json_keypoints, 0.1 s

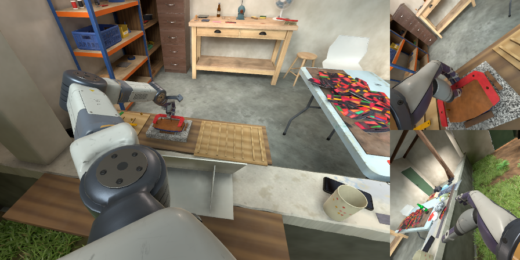R 496 -313 312, 69 66 -30, 69 -72 -1, 96, tips 15 -12 123, 21 106 124, 4 106 125, -13 107 122, -28 104 102. L 324 811 82, 0 0 -100, -64 -77 0, 16, tips 16 -30 124, 24 -61 125, 6 -61 125, -10 -43 56, -22 -42 50. Base. Head 62 41. Camera 89 75 648, 35 67 -66, 89 -46 0
{"right": {"points": [413.2, -393.0, 347.4, 455.4, -271.5, 312.4, 535.8, -355.1, 311.2], "thumb": [14.9, -12.0, 123.1], "index": [21.1, 105.6, 124.2], "middle": [3.9, 106.3, 125.3], "ring": [-12.6, 106.7, 121.6], "little": [-28.2, 104.4, 102.2]}, "left": {"points": [323.9, 810.5, 202.1, 313.0, 796.7, 82.1, 335.9, 824.5, 82.2], "thumb": [15.9, -29.6, 124.1], "index": [24.1, -60.6, 125.5], "middle": [6.1, -60.6, 125.2], "ring": [-9.9, -42.8, 56.0], "little": [-21.8, -41.8, 50.5]}, "base": [0.0, 0.0, 0.000], "head": [1.090, 0.722]}

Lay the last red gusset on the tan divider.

{"right": {"points": [413.2, -393.1, 347.7, 455.4, -271.6, 312.7, 535.8, -355.2, 311.6]}, "left": {"points": [324.7, 810.6, 199.7, 318.6, 802.6, 79.7, 332.0, 818.9, 79.7], "thumb": [16.9, -38.4, 122.1], "index": [23.4, -56.4, 124.3], "middle": [5.8, -57.0, 124.0], "ring": [-10.0, -43.1, 56.0], "little": [-21.0, -41.0, 51.1]}, "base": [-0.2, 0.1, 0.000]}
